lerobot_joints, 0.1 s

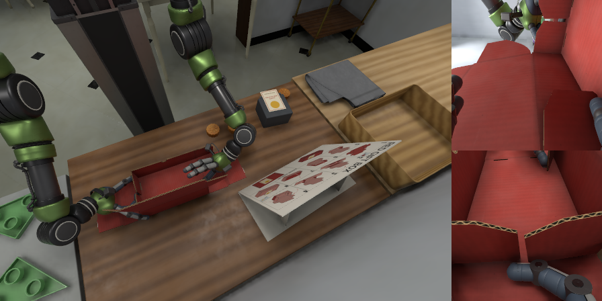R joints 12 13 44 35 -109 -35, 406 -111 15, 8 82 -57, 100 -7 4, 107, tips 0 -89 139, 12 83 142, -12 -12 129. L joints 13 1 62 54 -71 -114, 458 76 88, 22 -98 0, 6 2 -100, 126, tips 0 76 145, 12 -74 147, -12 -74 147. Torso joints 760. Base. Camera 700 57 736, -41 23 -88, 43 90 3
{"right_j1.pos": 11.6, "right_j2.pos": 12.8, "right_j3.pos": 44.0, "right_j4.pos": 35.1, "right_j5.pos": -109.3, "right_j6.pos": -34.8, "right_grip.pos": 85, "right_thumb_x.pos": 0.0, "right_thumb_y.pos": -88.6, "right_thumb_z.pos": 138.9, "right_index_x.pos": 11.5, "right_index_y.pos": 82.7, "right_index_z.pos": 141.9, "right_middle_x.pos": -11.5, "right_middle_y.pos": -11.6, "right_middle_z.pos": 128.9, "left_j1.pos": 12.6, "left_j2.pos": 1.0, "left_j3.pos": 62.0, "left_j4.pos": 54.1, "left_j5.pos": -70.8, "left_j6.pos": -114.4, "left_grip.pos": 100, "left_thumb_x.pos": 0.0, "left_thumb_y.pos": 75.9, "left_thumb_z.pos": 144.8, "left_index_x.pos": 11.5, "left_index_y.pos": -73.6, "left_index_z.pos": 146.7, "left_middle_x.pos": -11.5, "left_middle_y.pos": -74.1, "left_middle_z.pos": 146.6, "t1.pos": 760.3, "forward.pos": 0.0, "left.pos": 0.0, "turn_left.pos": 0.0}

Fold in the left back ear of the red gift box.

{"right_j1.pos": 11.3, "right_j2.pos": 12.9, "right_j3.pos": 43.1, "right_j4.pos": 34.8, "right_j5.pos": -108.1, "right_j6.pos": -35.6, "right_grip.pos": 73, "right_thumb_x.pos": 0.0, "right_thumb_y.pos": -77.0, "right_thumb_z.pos": 145.5, "right_index_x.pos": 11.5, "right_index_y.pos": 68.6, "right_index_z.pos": 148.2, "right_middle_x.pos": -11.5, "right_middle_y.pos": -9.1, "right_middle_z.pos": 132.5, "left_j1.pos": 20.1, "left_j2.pos": -2.4, "left_j3.pos": 66.9, "left_j4.pos": 51.9, "left_j5.pos": -76.5, "left_j6.pos": -118.3, "left_grip.pos": 100, "left_thumb_x.pos": 0.0, "left_thumb_y.pos": 78.3, "left_thumb_z.pos": 143.9, "left_index_x.pos": 11.5, "left_index_y.pos": -73.6, "left_index_z.pos": 146.7, "left_middle_x.pos": -11.5, "left_middle_y.pos": -74.1, "left_middle_z.pos": 146.7, "t1.pos": 759.7, "forward.pos": -0.1, "left.pos": 0.0, "turn_left.pos": 0.0}
